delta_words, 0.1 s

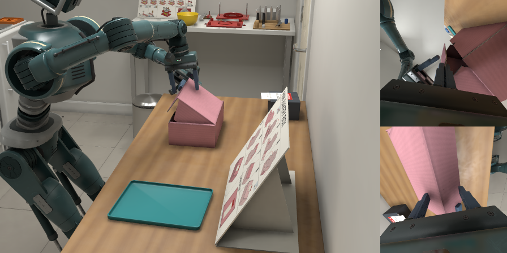R -14 573 1771, 16 99 -3, -98 16 14, 71. L -27 597 1832, -16 0 -99, 82 56 -14, 2. Base. Camera 723, 0 38 93, 100 0 0

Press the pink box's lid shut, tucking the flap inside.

R right 0 tipaway 0 open 1 L right 0 tipaway 1 close 2 B500500500
